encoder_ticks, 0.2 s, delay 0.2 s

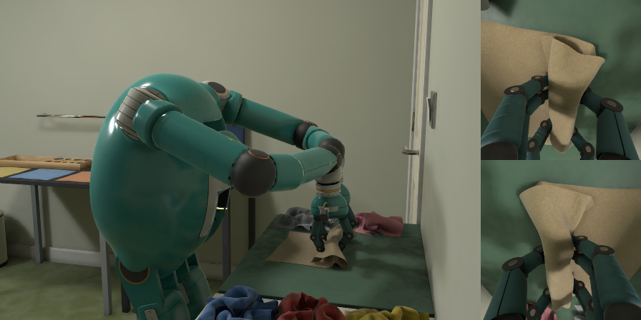R joints 70 37 -67 98 69 -84 -107, 440 -54 841, 7 7 -100, -100 0 -7, 10, tips 0 -16 145, 12 11 146, -12 11 146. L joints 69 34 -65 98 -114 86 74, 439 40 842, 8 -7 -99, 100 0 8, 18, tips 0 21 145, 12 -15 146, -12 -14 146. Torso joints 486. Base. Camera 572 -1354 1299, -27 95 -17, 96 27 -1
2844,2467,1284,3167,2828,1089,834,10,0,-16,145,12,11,146,-12,11,146,2833,2436,1305,3161,750,3032,2886,18,0,21,145,12,-15,146,-12,-14,146,486,0,0,2048

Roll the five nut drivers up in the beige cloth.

2841,2479,1270,3222,2761,1098,881,0,0,-10,143,12,5,144,-12,4,144,2825,2451,1292,3221,682,3020,2931,3,0,13,142,12,-8,144,-12,-8,144,486,0,0,2048
